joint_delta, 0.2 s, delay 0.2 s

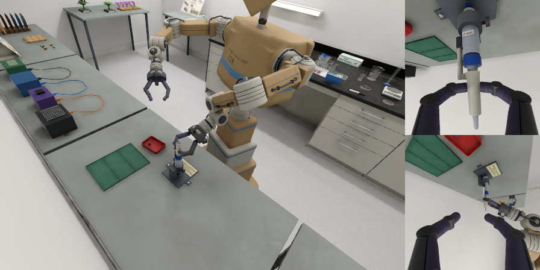R joints 83 36 -93 91 -26 13 -15, 503 -43 279, 26 83 -50, -95 30 0, 46, tips 0 -32 146, 0 31 146. L joints 92 15 -130 107 -61 -70 99, 515 212 173, 87 8 -49, -8 100 3, 13, tips 0 17 128, 0 -13 129. Torso joints 582. Base. Camera 734 742 808, -40 -62 -68, -88 47 9

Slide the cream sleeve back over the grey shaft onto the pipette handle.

R501503501507499496502501t500500499i500499500 L490510535511447499517487t500478487i500531475 B500500500
